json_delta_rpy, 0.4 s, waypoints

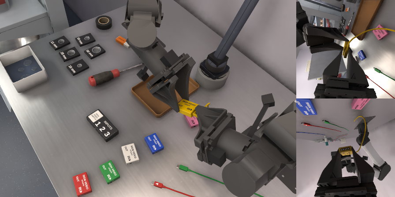R 227 81 135, -18 87 -46, -98 -19 1, 34. L 214 135 154, 15 -92 -37, -9 36 -93, 18. Camera 524 315 656, -38 -45 -81, -80 59 4

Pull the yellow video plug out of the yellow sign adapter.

{"right": {"position": {"x": 0.1, "y": 0.1, "z": 0.1}, "grip": 0.32}, "left": {"position": {"x": 5.5, "y": 1.1, "z": 0.1}, "rotation": {"roll": 1.5, "pitch": -0.8, "yaw": 2.9}}}
